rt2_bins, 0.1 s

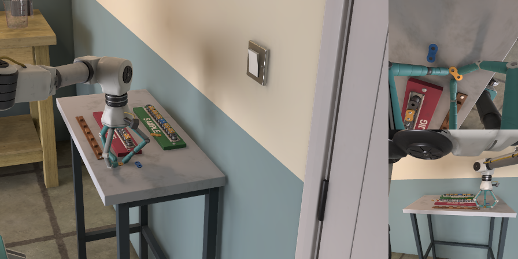R 445 -421 -20, 0 0 -100, -98 21 0, 20, tips 0 -16 168, 14 8 168, -14 8 167. Base. Camera 13 -1834 756, 39 83 -40, 91 -41 3

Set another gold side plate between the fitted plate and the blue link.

0 128 128 128 128 128 128 239 128 129 128 127 127 128 129 128 128 128 128 128
